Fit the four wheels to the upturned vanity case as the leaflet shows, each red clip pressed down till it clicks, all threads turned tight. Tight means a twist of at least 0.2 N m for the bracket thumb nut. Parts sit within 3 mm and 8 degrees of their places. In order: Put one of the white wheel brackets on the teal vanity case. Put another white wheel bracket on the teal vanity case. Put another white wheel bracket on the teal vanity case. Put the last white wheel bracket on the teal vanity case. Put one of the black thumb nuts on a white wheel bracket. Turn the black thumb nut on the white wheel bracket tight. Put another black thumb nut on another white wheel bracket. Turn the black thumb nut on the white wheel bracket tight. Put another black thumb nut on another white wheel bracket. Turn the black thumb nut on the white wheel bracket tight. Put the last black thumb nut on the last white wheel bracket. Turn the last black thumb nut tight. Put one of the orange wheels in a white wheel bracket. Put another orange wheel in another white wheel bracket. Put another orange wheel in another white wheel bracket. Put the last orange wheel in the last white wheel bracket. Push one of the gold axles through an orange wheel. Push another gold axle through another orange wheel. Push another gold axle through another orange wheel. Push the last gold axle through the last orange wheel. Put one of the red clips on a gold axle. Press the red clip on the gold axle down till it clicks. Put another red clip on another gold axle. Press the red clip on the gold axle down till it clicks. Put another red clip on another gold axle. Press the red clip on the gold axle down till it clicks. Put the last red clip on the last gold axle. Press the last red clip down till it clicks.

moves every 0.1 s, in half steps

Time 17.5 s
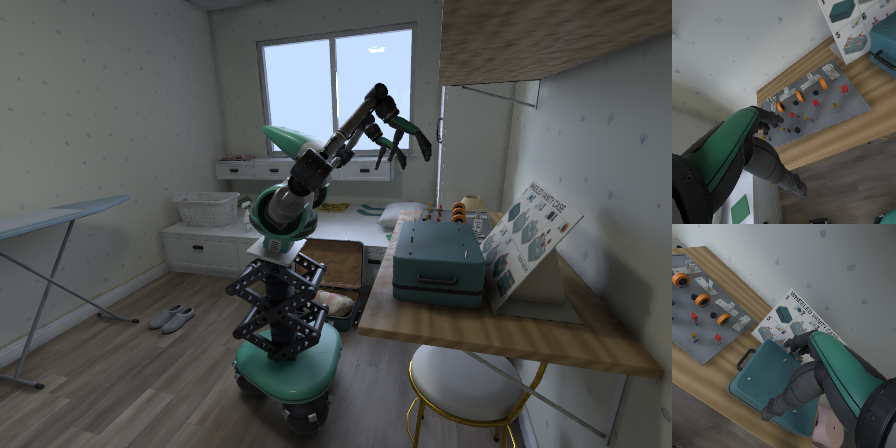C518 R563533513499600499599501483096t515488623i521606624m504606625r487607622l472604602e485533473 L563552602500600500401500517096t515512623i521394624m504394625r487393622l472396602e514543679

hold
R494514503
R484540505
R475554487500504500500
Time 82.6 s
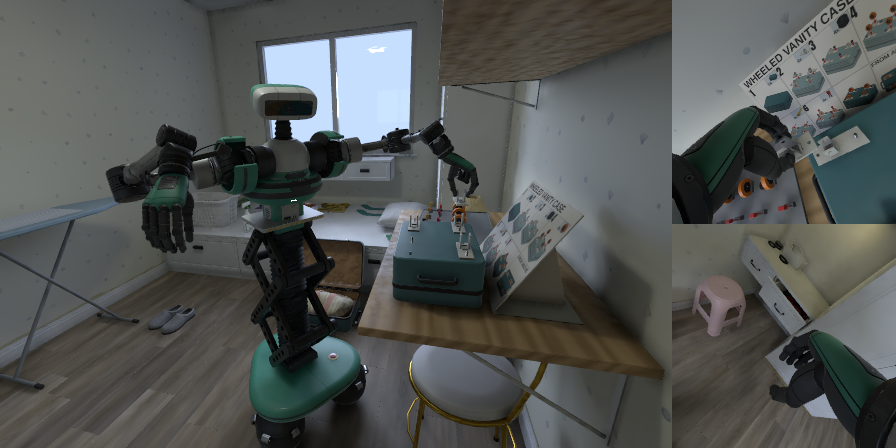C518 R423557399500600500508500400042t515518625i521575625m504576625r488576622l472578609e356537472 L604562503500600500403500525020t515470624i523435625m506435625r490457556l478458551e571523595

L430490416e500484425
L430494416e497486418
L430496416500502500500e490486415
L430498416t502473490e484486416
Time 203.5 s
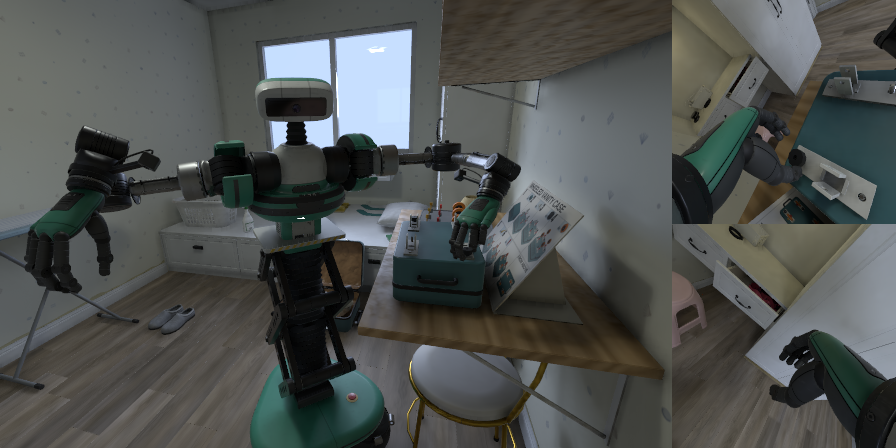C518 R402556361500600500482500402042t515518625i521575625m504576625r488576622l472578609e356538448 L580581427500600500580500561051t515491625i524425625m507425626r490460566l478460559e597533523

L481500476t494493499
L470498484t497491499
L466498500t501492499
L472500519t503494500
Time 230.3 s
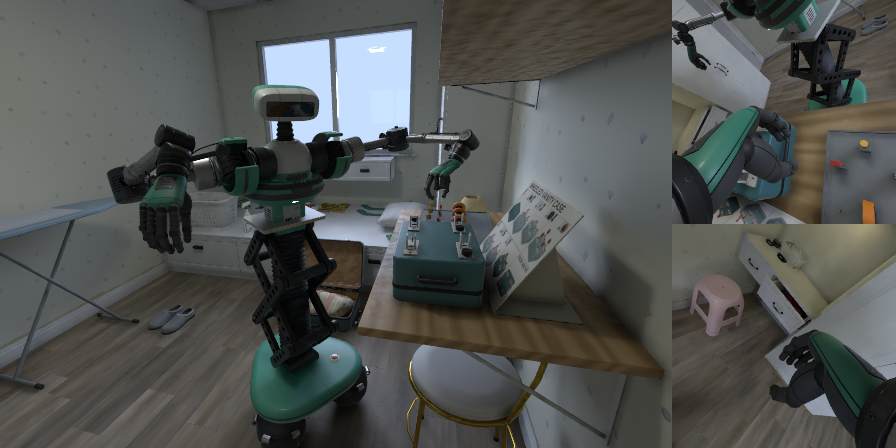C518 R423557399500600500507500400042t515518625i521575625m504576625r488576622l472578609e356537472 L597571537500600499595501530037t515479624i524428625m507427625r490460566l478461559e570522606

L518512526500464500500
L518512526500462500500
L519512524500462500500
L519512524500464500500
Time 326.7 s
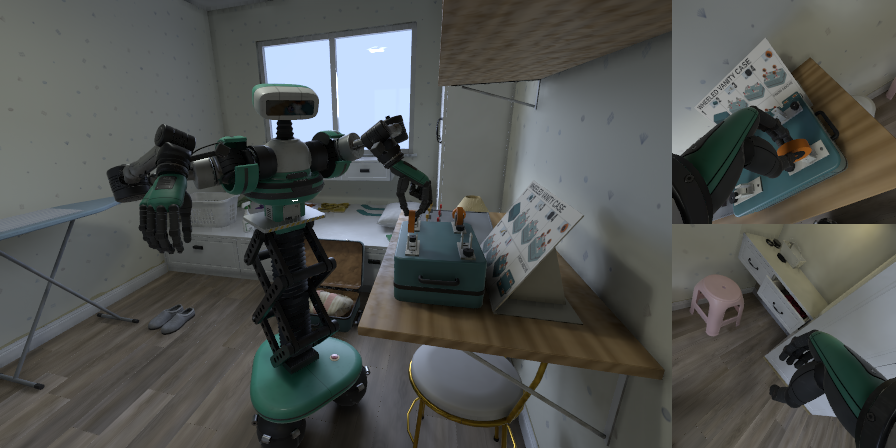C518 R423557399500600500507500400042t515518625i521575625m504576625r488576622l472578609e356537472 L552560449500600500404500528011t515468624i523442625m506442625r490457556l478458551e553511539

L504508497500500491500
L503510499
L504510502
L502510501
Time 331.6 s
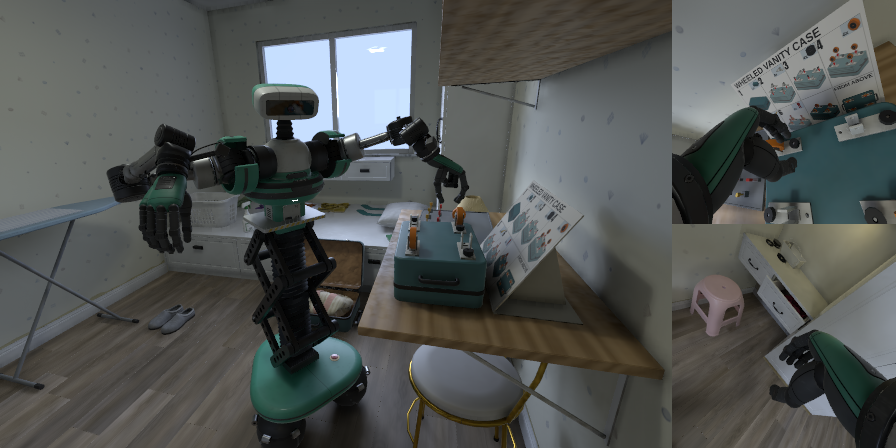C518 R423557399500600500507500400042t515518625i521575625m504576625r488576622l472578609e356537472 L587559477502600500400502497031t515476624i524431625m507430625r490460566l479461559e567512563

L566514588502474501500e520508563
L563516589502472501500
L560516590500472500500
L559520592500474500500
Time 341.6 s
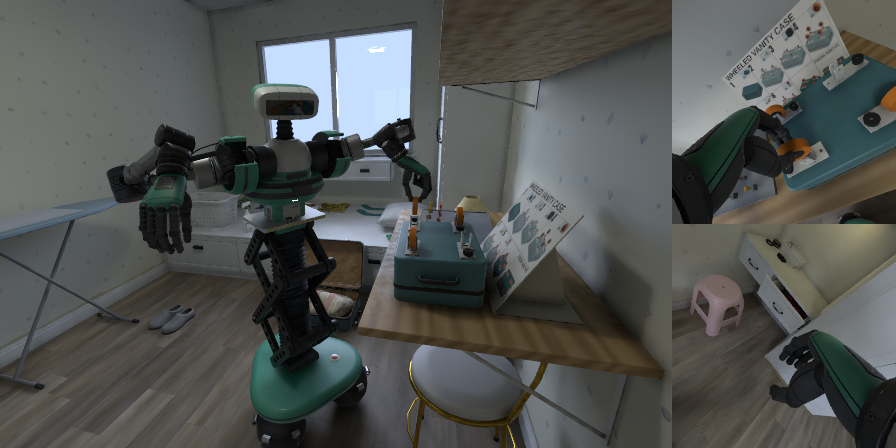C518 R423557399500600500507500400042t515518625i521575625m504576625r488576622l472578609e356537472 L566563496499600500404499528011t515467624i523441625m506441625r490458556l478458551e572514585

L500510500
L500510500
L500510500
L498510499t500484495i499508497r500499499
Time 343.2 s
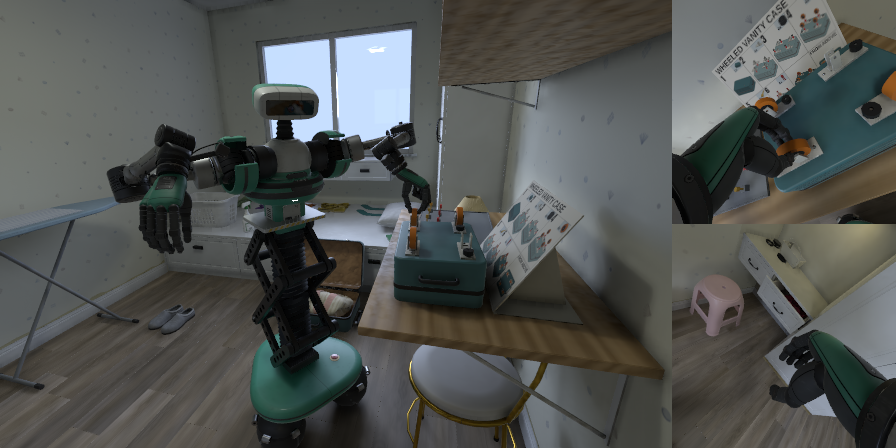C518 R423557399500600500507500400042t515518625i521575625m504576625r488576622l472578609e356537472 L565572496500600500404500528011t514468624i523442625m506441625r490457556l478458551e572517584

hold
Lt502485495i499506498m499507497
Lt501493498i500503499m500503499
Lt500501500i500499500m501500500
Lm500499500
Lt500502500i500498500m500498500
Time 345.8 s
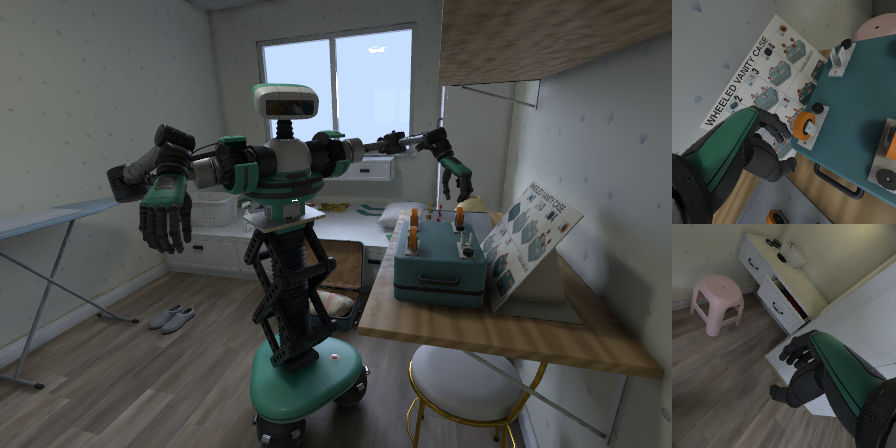C518 R423557399500600500507500400042t515518625i521575625m504576625r488576622l472578609e356537472 L603567509499600500442500582031t515476624i524430625m507430625r490460566l479461559e569527612

L549532545501538498500
L547532544500540500500
L547532544500540500500
L544534545498540499500
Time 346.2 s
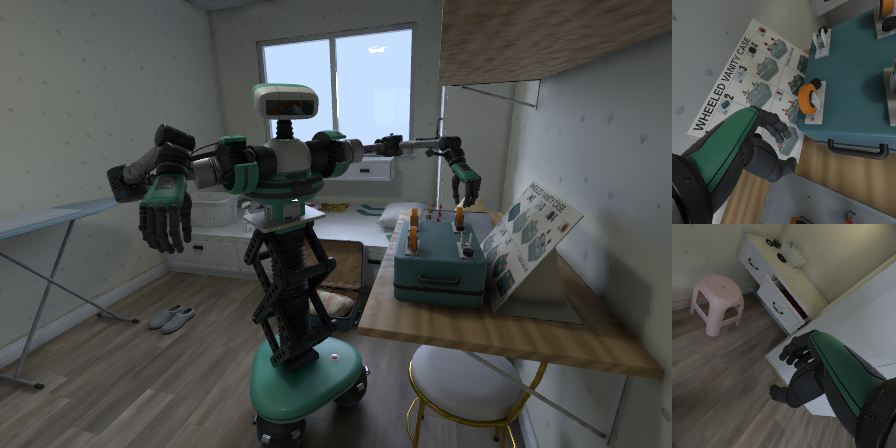C518 R423557399500600500507500400042t515518625i521575625m504576625r488576622l472578609e356537472 L613574518499600500468500595031t515476624i524430625m507430625r490460566l479461559e567530616

L542536548498538499500
L539536549500538500500
L537536550500540500500
L534536550500540500500
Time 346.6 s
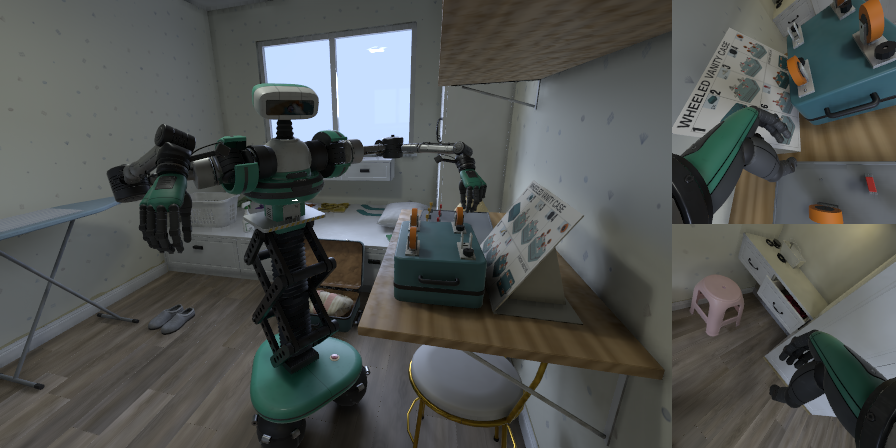C518 R423557399500600500507500400042t515518625i521575625m504576625r488576622l472578609e356537472 L622582529499600500496500600031t515476624i524430625m507430625r490460566l479461559e568531615

L531538551498538499500e511502481
L528538554498538499500e510500478
L521536562501538498500
L511538568501536498500
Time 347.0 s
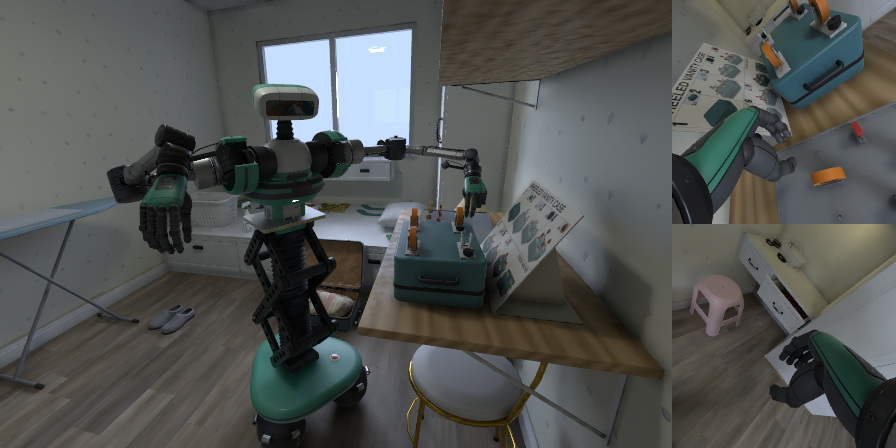C518 R423557399500600500507500400042t515518625i521575625m504576625r488576622l472578609e356537472 L628590541499600500525500597031t515476624i524430625m507430625r490460566l479461559e569532611

L494532561500526500500
L480518549500514500500
L481508531501506498500
hold
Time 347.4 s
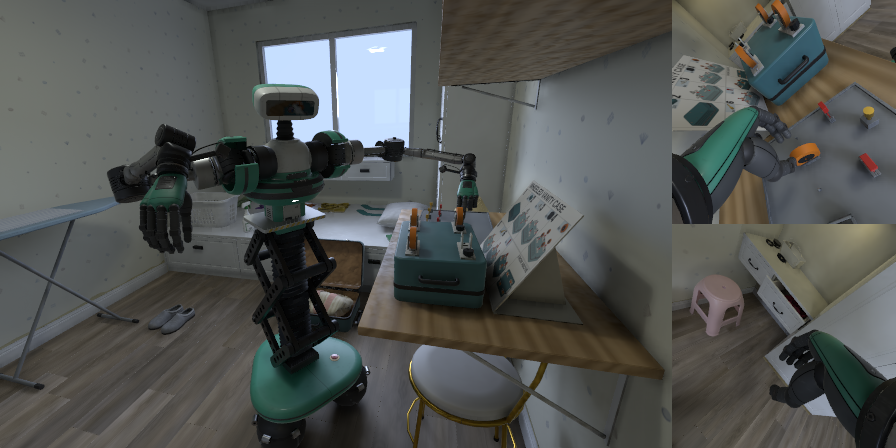C518 R423556399500600500507500400042t515518625i521575625m504576625r488576622l472578609e356537472 L626595551500600500537500593031t515476624i524430625m507430625r490460566l479461559e567534616

hold
hold
hold
hold
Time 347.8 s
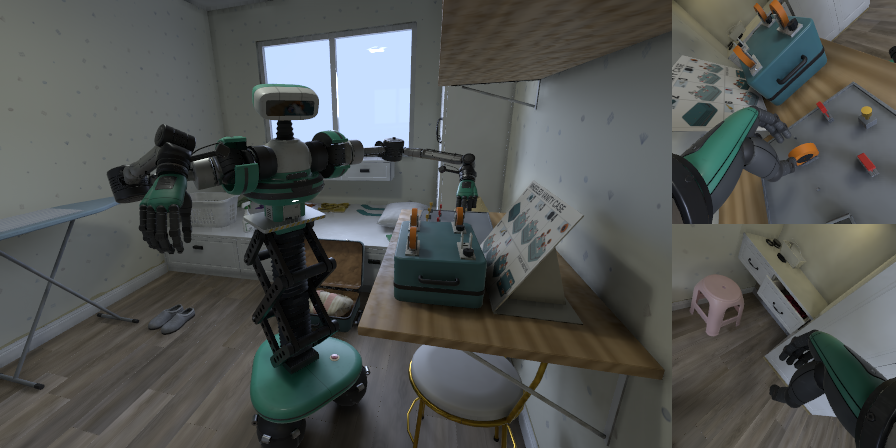C518 R423557399500600500507500400042t515518625i521575625m504576625r488576622l472578609e356537472 L625595552500600500537500593031t515476624i524430625m507430625r490460566l479461559e567534616

hold
L499508502500498500500
L501518503500496500500
L501530503
L502534501
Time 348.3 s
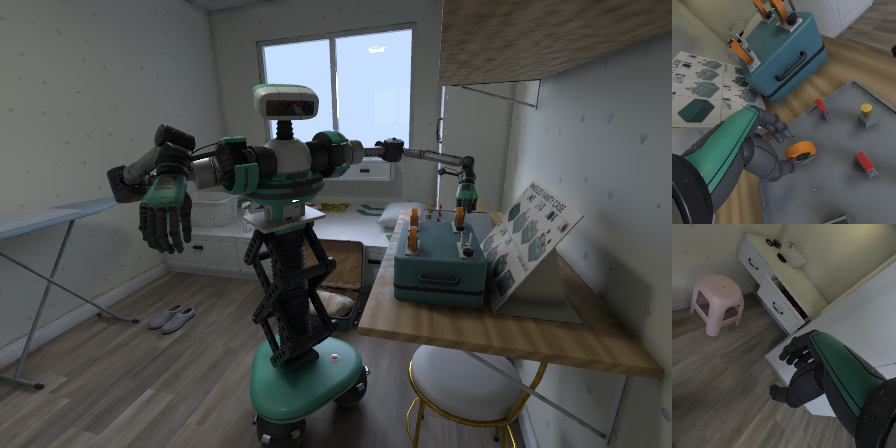C518 R423557399500600500507500400042t515518625i521575625m504576625r488576622l472578609e356537472 L625599552500600500535500594031t515476624i524430625m507430625r490460566l479461559e567534616

L500532500
L500522500
L499512502
hold
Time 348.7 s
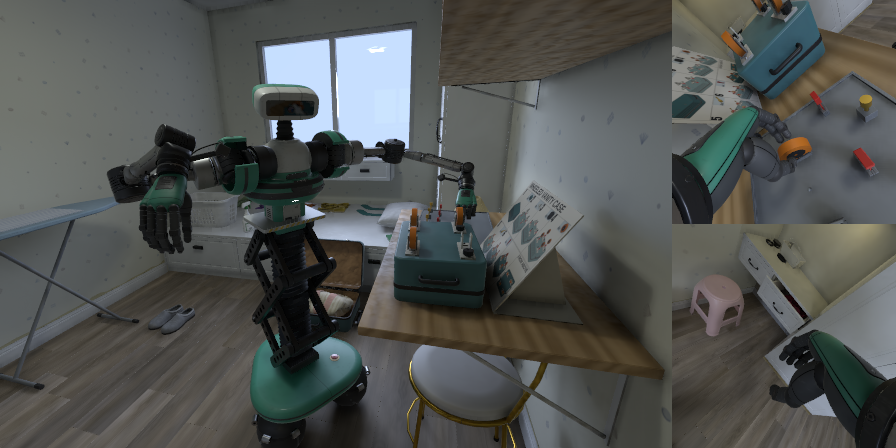C518 R423557399500600500507500400042t515518625i521575625m504576625r488576622l472578609e356537472 L625604552500600500536500593031t515476624i524430625m507430625r490460566l479461559e568535615

hold
Lt500498500i500502500m500503500
Lt500496500i500505500m500505500
Lm500505500
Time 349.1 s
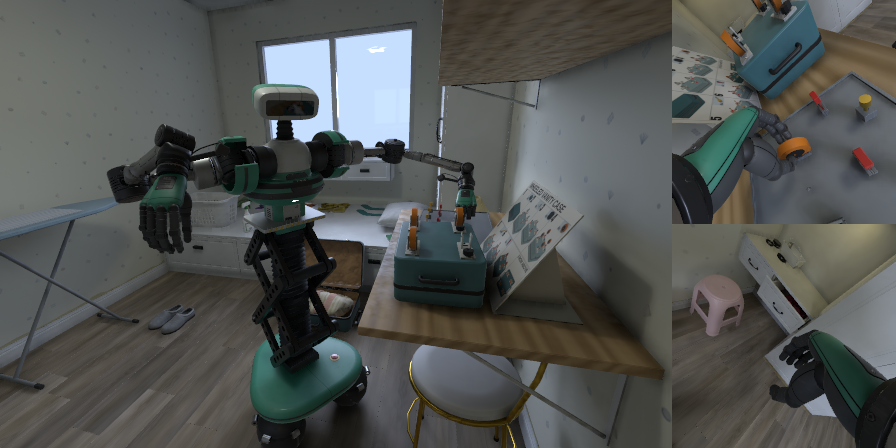C518 R423557399500600500507500400042t515518625i521575625m504576625r488576622l472578609e356537472 L625604553500600500536500593027t515474624i524433625m507433625r490460566l479461559e568535615

Lt500496500i500505500m500505500
Lt500497500i500505500m500505500
Lt500497500i500505500m500505500
Lt500497500i500505500m500505500
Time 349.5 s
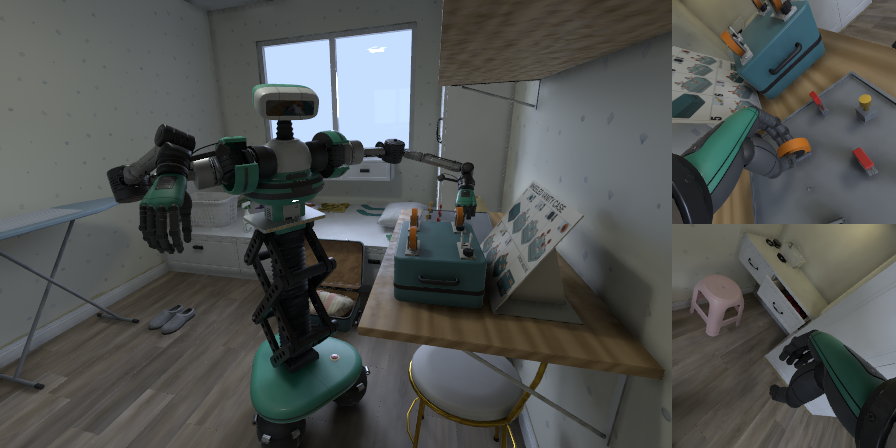C518 R423557399500600500507500400042t515518625i521575625m504576625r488576622l472578609e356537472 L625604553500600500536500593015t515470624i524440625m507440625r490460566l479461559e568535615

Lt500497500i500505500m500505500
Lt500499500i500501500m500501500
L500500500t501493498i499502499m499503498r500500499l500500499
Lt501486496i498505498m499505497r500500497l500500497
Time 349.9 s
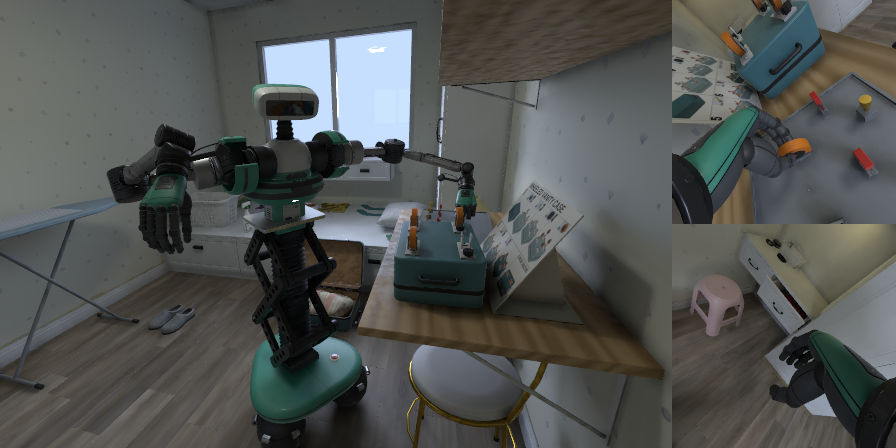C518 R423557399500600500507500400042t515518625i521575625m504576625r488576622l472578609e356537472 L625604553500600500536500593013t515469624i524441626m506441625r490460565l478461559e568535615

Lt502483494i498508497m499508496l501500497
Lt502485495r500500497
Lt502484495i499509497m500509496r500500497l501499498
Lt501485495l501500498
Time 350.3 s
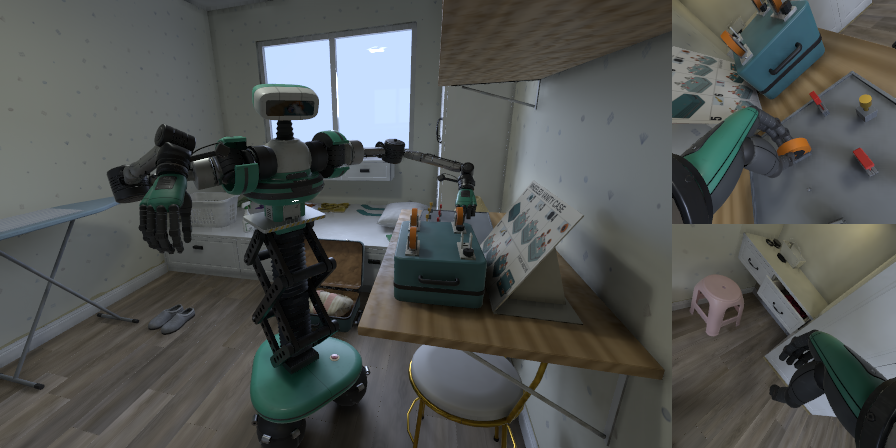C518 R423557399500600500507500400042t515518625i521575625m504576625r488576622l472578609e356537472 L625604552500600500536500593011t515468624i523441625m506441625r490460562l479460556e568535615

Lr500500497l500500498
Lt501484495l500500498
L500496500r500499497l500500498
L500478500
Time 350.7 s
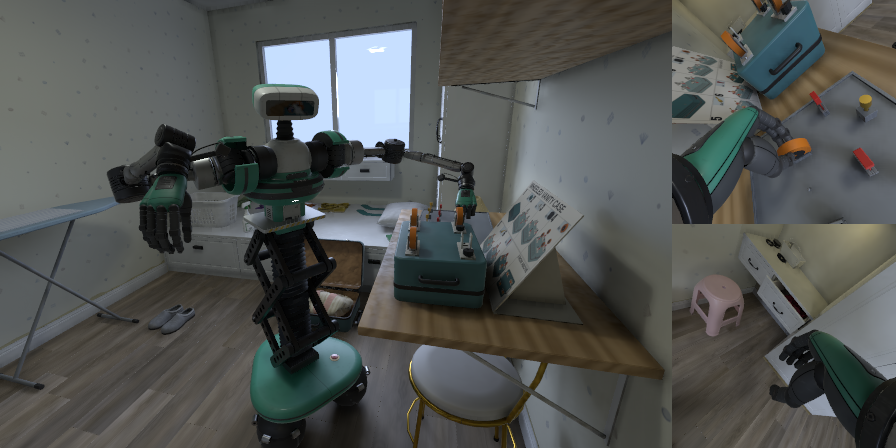C518 R423557399500600500507500400042t515518625i521575625m504576625r488576622l472578609e356537472 L625604552500600500536500593011t515468624i524442625m507442625r491460559l479460553e568535615

L498456499500498500500r499499498l500499498
L497436494500496500500
L494424485500492500500
L489416469500482500500r500499499l500499499
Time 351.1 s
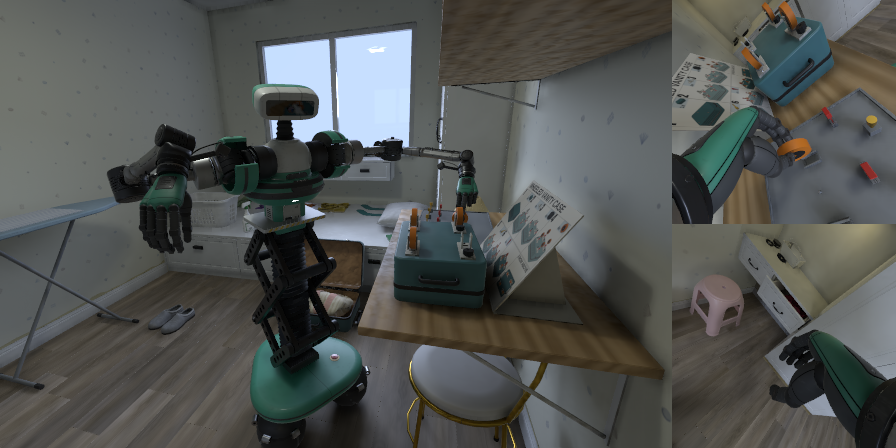C518 R423557399500600500507500400042t515518625i521575625m504576625r488576622l472578609e356537472 L625590550500600500530500595011t515468624i524442625m507442625r490459557l478459551e567533618

L483416452502472501500
L480422441502466501500
L476430435500464500500
L474438431500464500500
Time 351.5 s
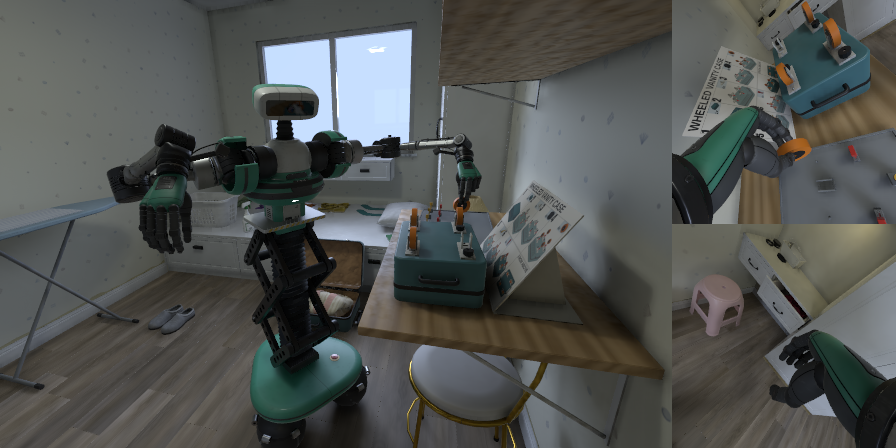C518 R423557399500600500507500400042t515518625i521575625m504576625r488576622l472578609e356537472 L621575539500600500509500600011t515468624i524442625m507442625r490458556l478458551e565532620

L473442428500464500500
L473446424500462500500e509484484
L472450421500462500500e512480477
Re497496501 L471454420497462501500e514476466
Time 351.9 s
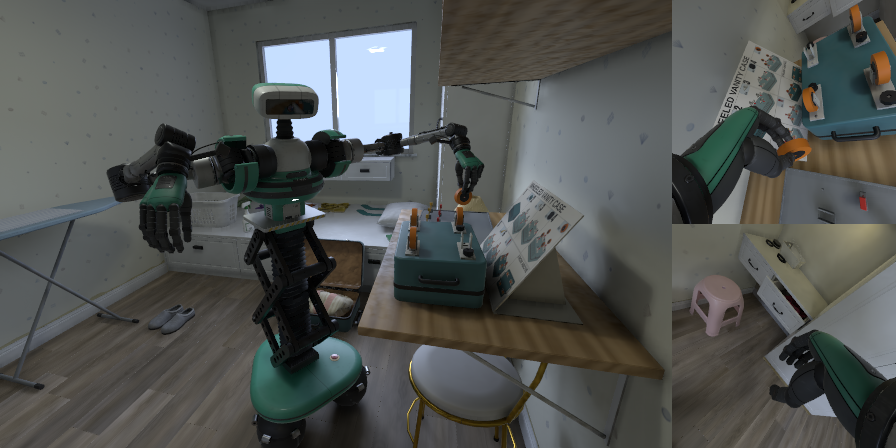C518 R423556399500600500507500400042t515518625i521575625m504576625r488576622l472578609e356536472 L614562520500600500478500598011t515468624i524442625m507442625r490458556l478458551e567528616

L469460419499462502500e513478459
L471460416500462500500e515476451
L469464415500462500500e516470438
L470466413500464500500e512466432
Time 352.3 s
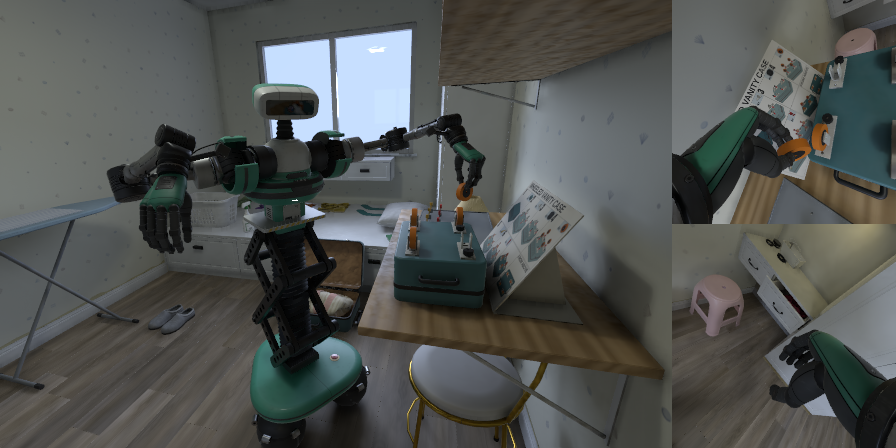C518 R423557399500600500507500400042t515518625i521575625m504576625r488576622l472578609e356537472 L608554504500600500455500589011t515468624i524442625m507442625r490458556l478458551e571523605

L467470414500464500500e510466423
L467472414500462500500e504464422
L468476412498462499500
L469482410498462499500
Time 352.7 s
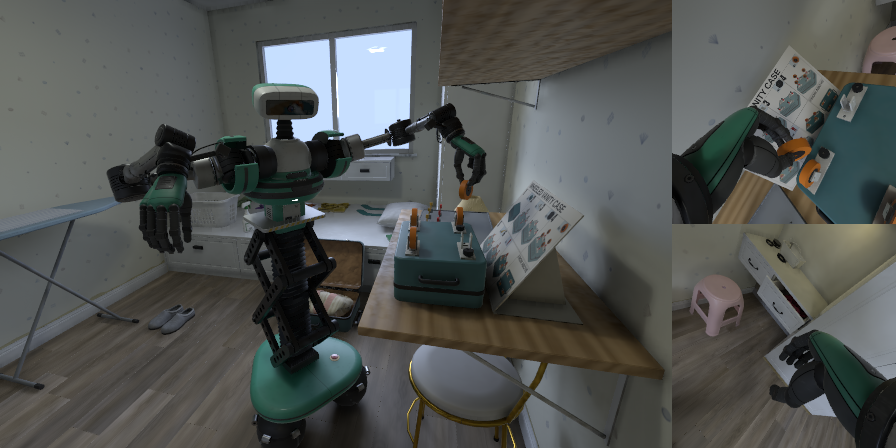C518 R423557399500600500507500400042t515518625i521575625m504576625r488576622l472578609e356537472 L602548485500600500432500574011t515468624i524442625m507442625r490458556l478458551e572515587

L467486409500462500500
L466492408500464500500
L466498408500464500500e464476394
L466506411500462500500
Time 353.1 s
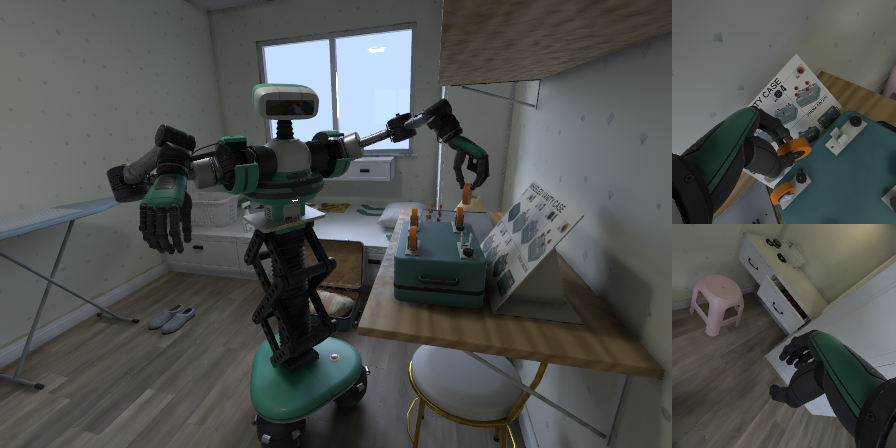C518 R423557399500600500507500400042t515518625i521575625m504576625r488576622l472578609e356537472 L595547465500600500415500552011t515468624i524442625m507442625r490458556l478458551e567509564

L467516414500464500500
L469538419500470500500
L474556431500476500500
L485558457500484500500
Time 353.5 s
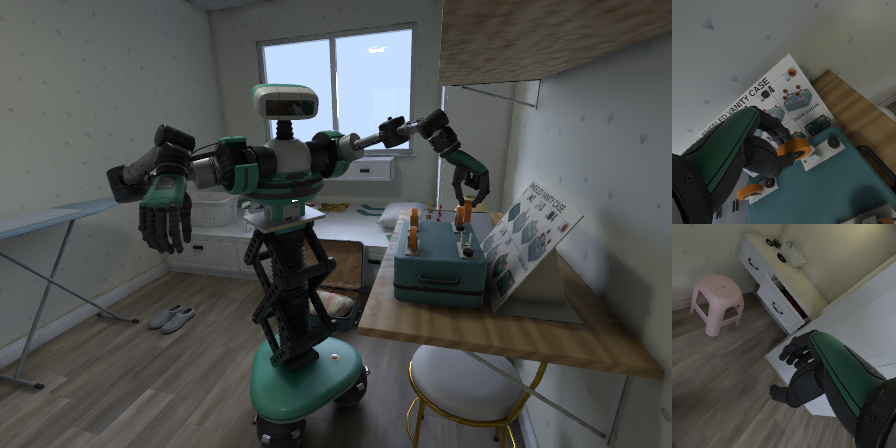C518 R422557398500600500507500400042t515518625i521575625m504576625r488576622l472578609e356537472 L587556446500600500405500530011t515468624i524442625m507442625r490458556l478458551e556512542

L493548483
L499526497498498499500
hold
L499500502
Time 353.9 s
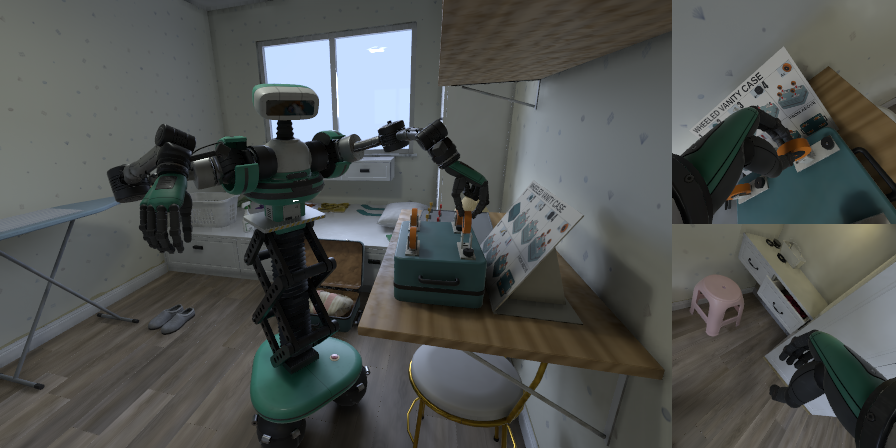C518 R423556399500600500507500400042t515518625i521575625m504576625r488576622l472578609e356537472 L587560445500600499404500528011t515468624i524442625m507442625r490458556l478458551e554515539

hold
hold
hold
hold
L502498501
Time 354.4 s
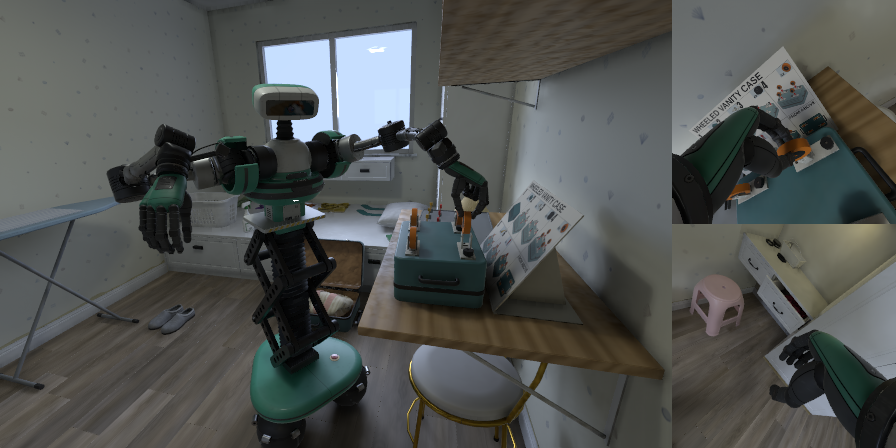C518 R423557399500600500507500400042t515518625i521575625m504576625r488576622l472578609e356537472 L587561445500600499404500528011t515468624i524442625m507442625r490458556l478458551e555515539

L504498502
L505500503501498498500
L505504503
L504508502
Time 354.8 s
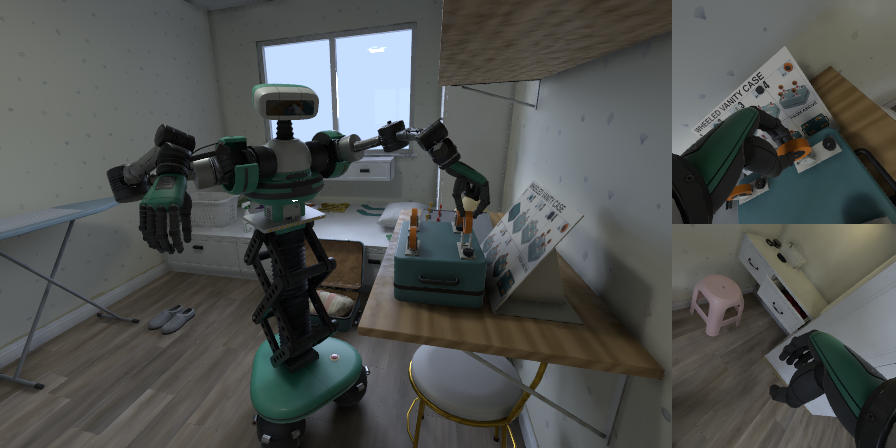C518 R423557399500600500507500400042t515518625i521575625m504576625r488576622l472578609e356537472 L588561446501600500404501527011t515468624i524442625m507442625r490458556l478458551e555516539

L504510502
L502510501
L498510499e499500497
L498510499e499498502
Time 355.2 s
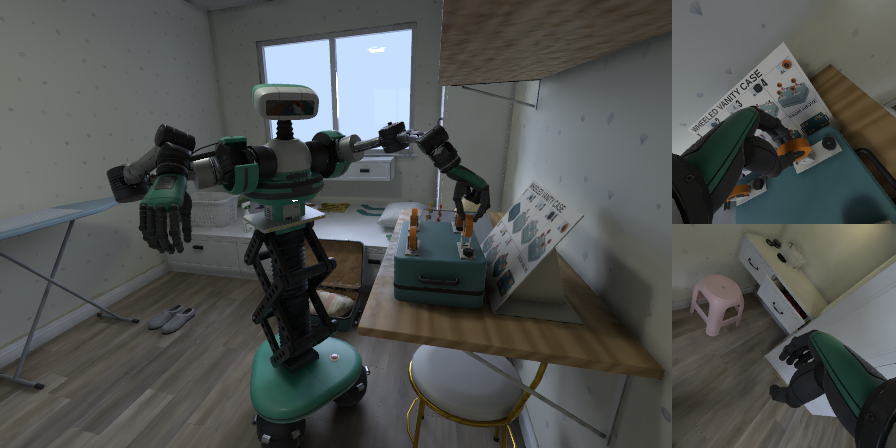C518 R423557399500600500507500400042t515518625i521575625m504576625r488576622l472578609e356537472 L589563446501600500404501527011t515468624i524442625m507442625r490458556l478458551e555516539

L500510500
L501510503
L499510502
L500510500
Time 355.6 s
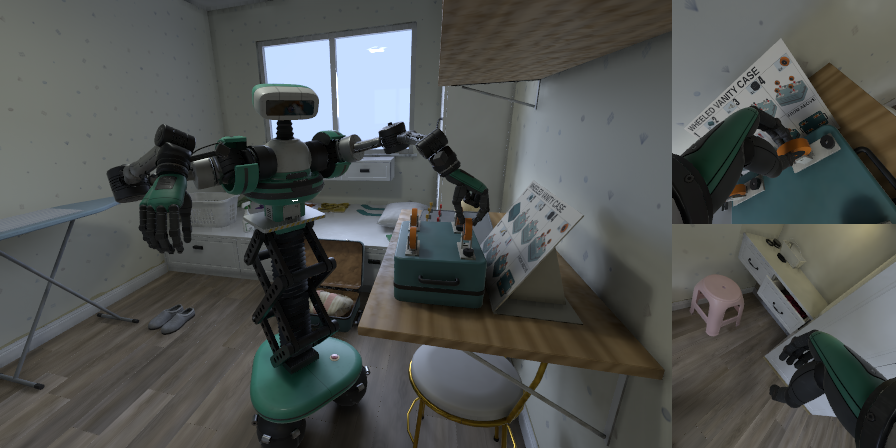C518 R423557399500600500507500400042t515518625i521575625m504576625r488576622l472578609e356537472 L588566446501600500404501527011t515468624i524442625m507442625r490458556l478458551e555517539

L500510500
L500510500
L500512500
L500512500
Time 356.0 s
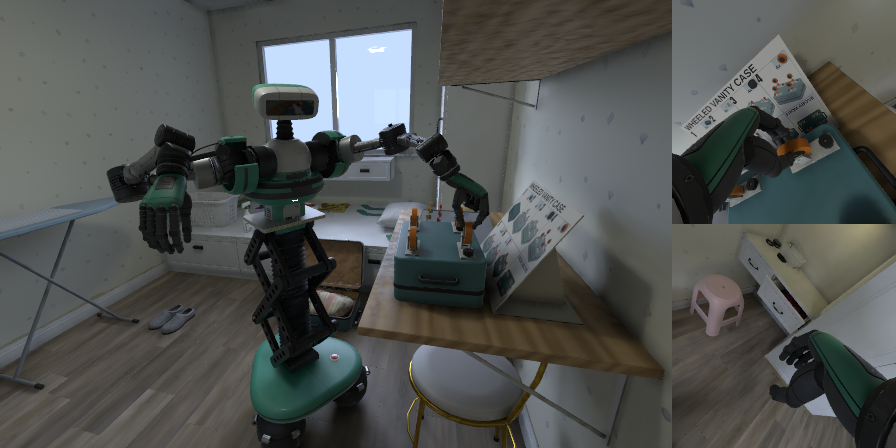C518 R423557399500600500507500400042t515518625i521575625m504576625r488576622l472578609e356537472 L589568446501600500404501527011t515468624i524442625m507442625r490458556l478458551e555518539

L500510500
L500510500
L500510500
L499510502
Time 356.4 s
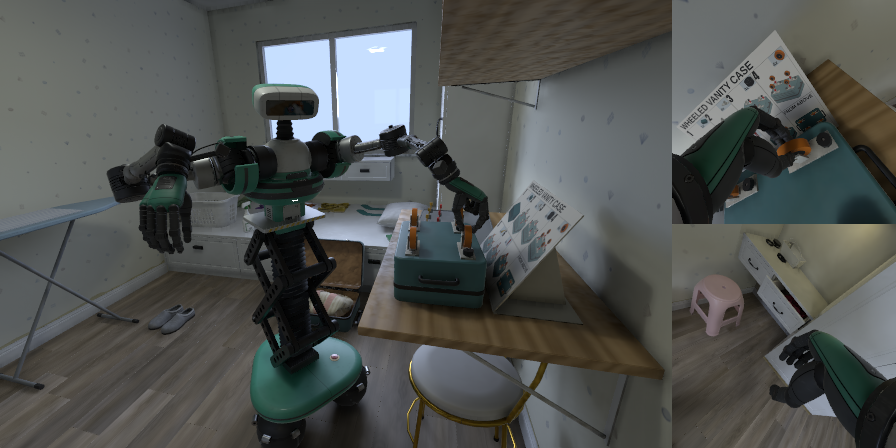C518 R423557399500600500507500400042t515518625i521575625m504576625r488576622l472578609e356537472 L589571445501600500404501527011t515468624i524442625m507442625r490458556l478458551e556519539

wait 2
L500504500
hold
Lt502488497i499506498m499506498r500499500
Lt501496499i500502499m500502499
Lt500501500i500499500m500499500r500501500
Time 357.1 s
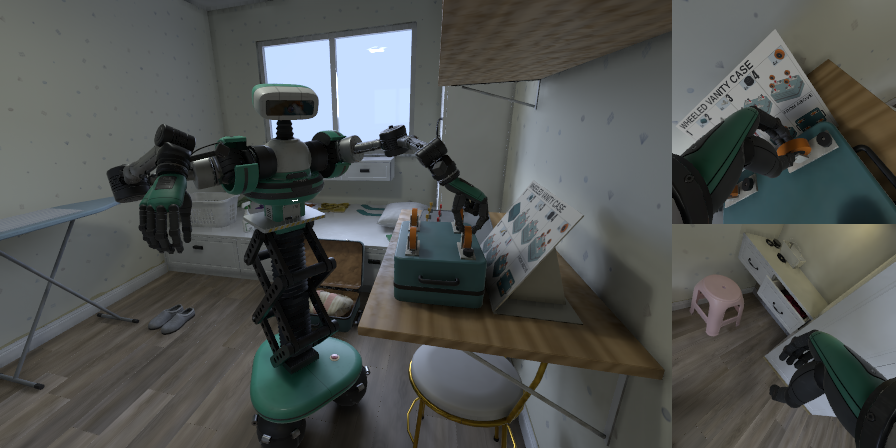C518 R422557399500600500507500400042t515518625i521575625m504576625r488576622l472578609e356537472 L589571446501600500404501527012t515469624i524441625m507441625r490457556l478458551e556519539

Lt500501500i500499500m500499500r500501500
Lt500502500i500498500m500498500
Lt500502500i500498500m500498500
Lt500505500i500493500m500493500r500500501l500501501
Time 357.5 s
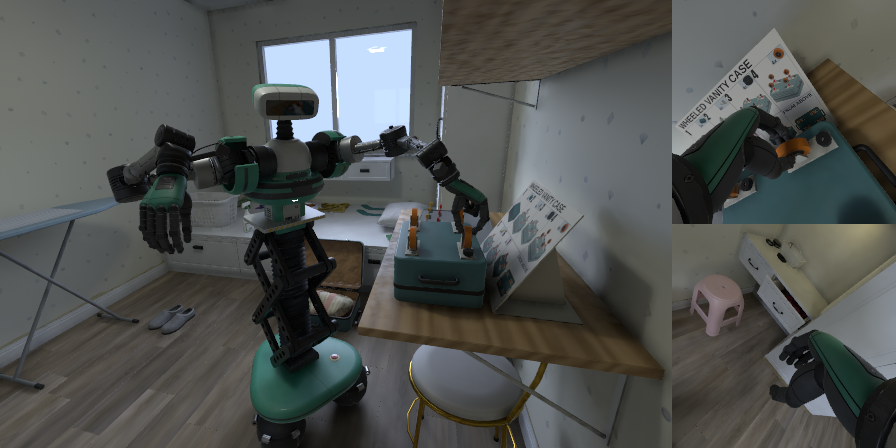C518 R423557399500600500507500400042t515518625i521575625m504576625r488576622l472578609e356537472 L589572446501600500404501527018t515471624i524439625m507439625r490458556l478458551e556520539

Li500493500m500493500r500502503
Lt500502500r500501506l500501504
hold
L500496500r500500503l501501506
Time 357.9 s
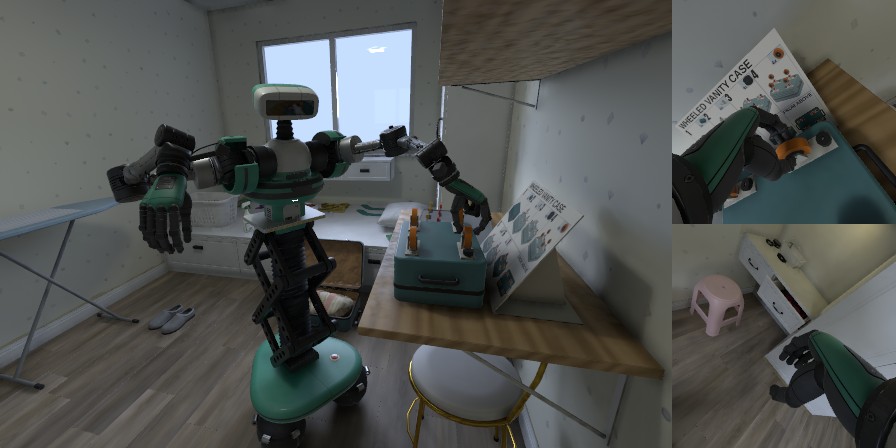C518 R423557399500600500507500400042t515518625i521575625m504576625r488576622l472578609e356537472 L588572446501600500404501527027t514474624i524432625m507432625r490459562l478460555e556520539

L500482500r500500502
L500464500r500500502l501501504
L495448502r500500502
L488442505r500500502e493470505
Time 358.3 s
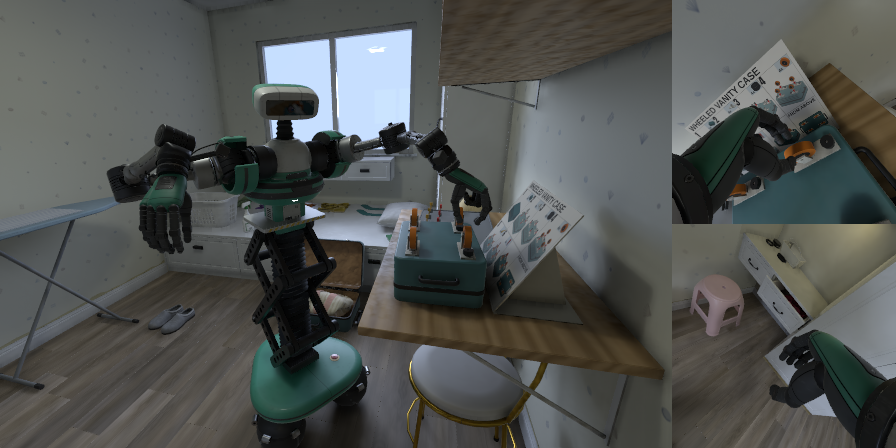C518 R423557399500600500507500400042t515518625i521575625m504576625r488576622l472578609e356537472 L588563446501600500404501527027t514474624i524432625m507432625r490460565l479461559e555517539

L482452508r500500502
L479464509
L487482507
hold
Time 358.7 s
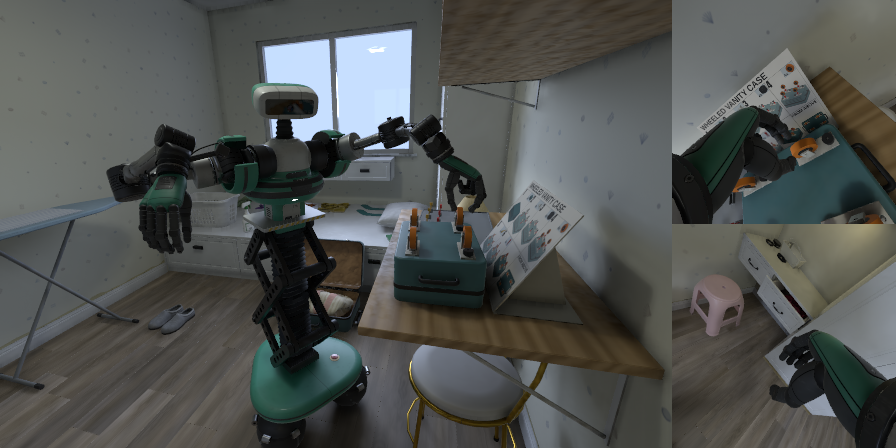C518 R422557399500600500507500400042t515518625i521575625m504576625r488576622l472578609e356536472 L584557447501600500404501527027t514474624i524432625m507432625r490460566l479461560e555512541

hold
hold
hold
Lt500504501i499494501m499504498
Lt500516502i497482502m498516486
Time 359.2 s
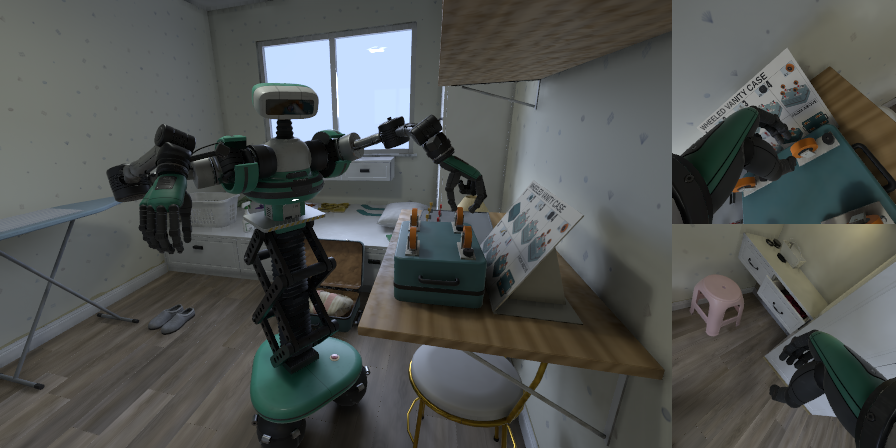C518 R423557399500600500507500400042t515518625i521575625m504576625r488576622l472578609e356536472 L585557447501600500404501527028t514475624i524431626m506433625r490460566l479461560e555512541

Lt500528501i496470501m499524467
Lt501531498i495470497m501518457
Lt501523497i494482496m501507467
Lm501501486
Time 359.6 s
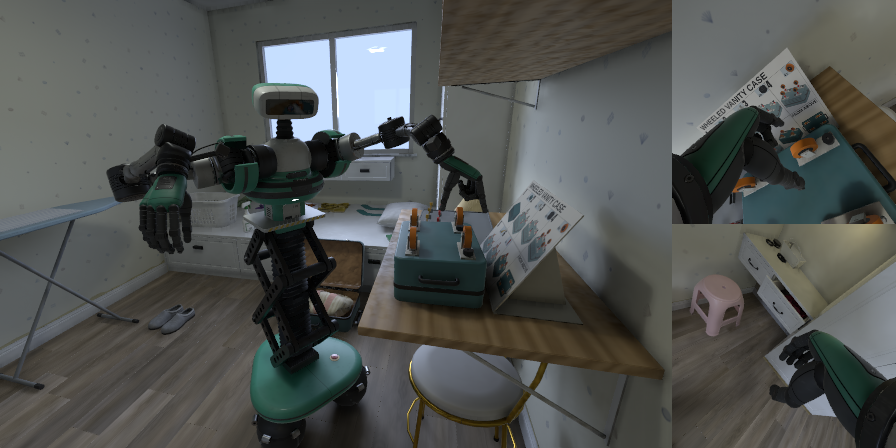C518 R423557399500600500507500400042t515518625i521575625m504576625r488576622l472578609e356536472 L585557447501600500404501527061t515505625i519400626m506457584r490460566l479461560e555512541

Lm500500495
Li499498499m500499497
Lm500499498
hold
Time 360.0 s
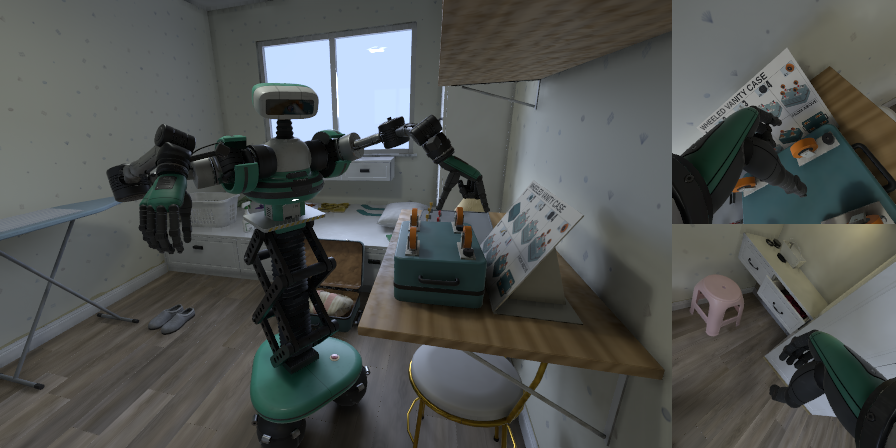C518 R423557399500600500507500400042t515518625i521575625m504576625r488576622l472578609e356536472 L585557447501600500404501527071t515512623i515397624m506456574r490460566l479461560e555512541

hold
hold
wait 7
L525492509t500491502i500505501
L547486523503500499500t500485502i500510501
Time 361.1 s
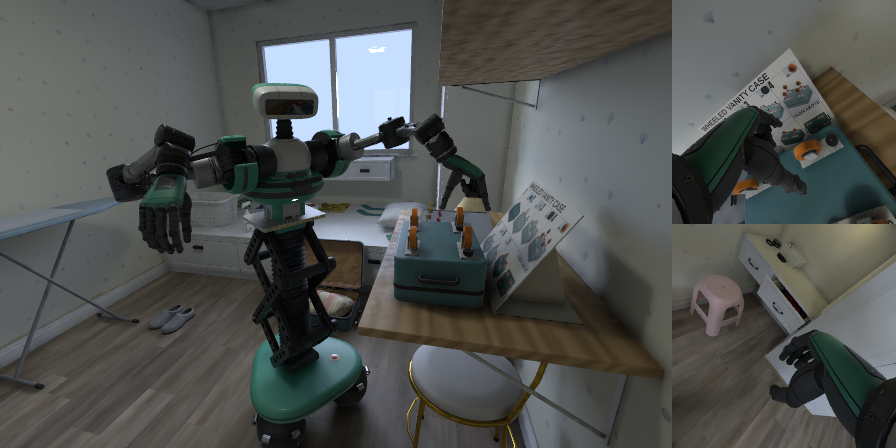C518 R422557398500600500507500400042t515518625i521575625m504576625r488576622l472578609e356536472 L588556449501600500404501527063t515508624i515402626m506456574r490460566l479461560e556513541

L558492552504498500500t500485501i500510500
L558500577507498499500t500489500i500506499e539492562
L554508593511498497500t500491499i500508499e540490572
L547512598515496497500t500489500i500511500e534494571
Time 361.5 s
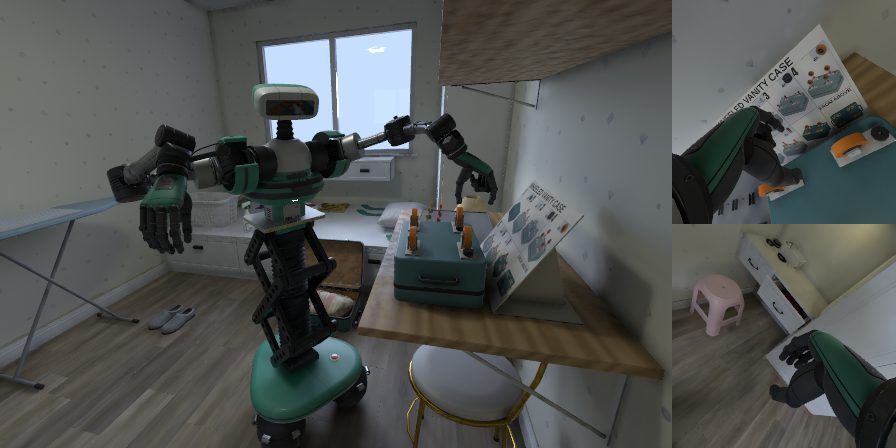C518 R423557399500600500507500400042t515518625i521575625m504576625r488576622l472578609e356537472 L600557466502600507403500525042t516492624i515414625m506456574r490460566l479461560e563511553

L541514600517496498500t500488500i500511500e530496571
L538518602517496498500t500489500i500512500e527500572
L534518601517496498500t500491500i500512500e523506570
L533522602517496498500t500492500i500505500e519506565
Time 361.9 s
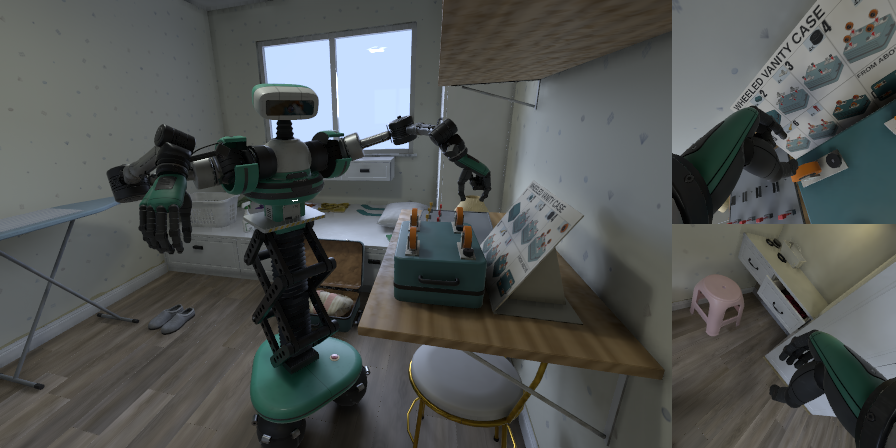C518 R422557399500600500507500400042t515518625i521575625m504576625r488576622l472578609e356537472 L608561488503598519403499522021t515479625i515429626m506456574r490460566l479461560e569512569

L533520602517496498500t500498500i500505500
L530522603517496498500t500497500
L529524602517496498500t500497499i500507499m500500499r500500499
L527522601519496499500t500498500i500501500m500501500r499500500
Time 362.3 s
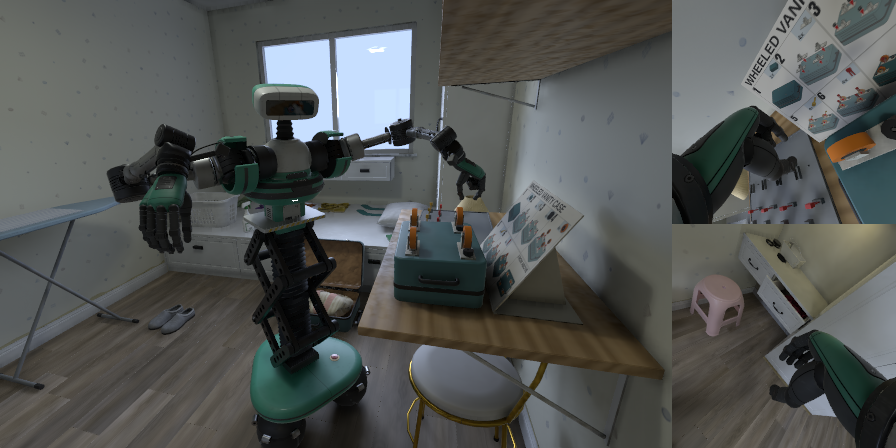C518 R423557399500600500507500400042t515518625i521575625m504576625r488576622l472578609e356537472 L614566509504595530402498519016t515475624i515432625m506456574r490460566l479461560e572514584

L527524601519496499500m500501500e500512566
L526524603517496498500m500500501e498514567
L525524605518496496500e496522566
L523524604518496496500r501500500e493524562
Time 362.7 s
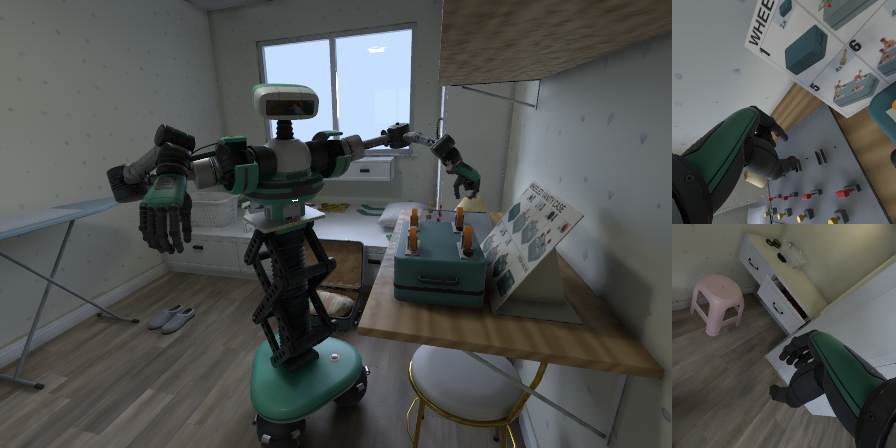C518 R423557399500600500507500400042t515518625i521575625m504576625r488576622l472578609e356537472 L620571535505590544401498516015t515475625i516432626m506457575r489460566l479461560e571518599

L521526603517496498500
L521526603517496498500
L520528605517496498500
L519526606517494498500
